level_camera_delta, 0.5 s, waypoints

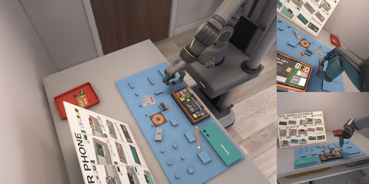R 109 603 469, 2 99 -14, -98 -1 -18, 5, tips 15 26 91, 15 49 92, 5 38 52. Base. Camera 1490, -3 81 59, 100 4 0

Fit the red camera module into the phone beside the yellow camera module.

R521528478497471499496t501506497i501494497m500500500 B500500500
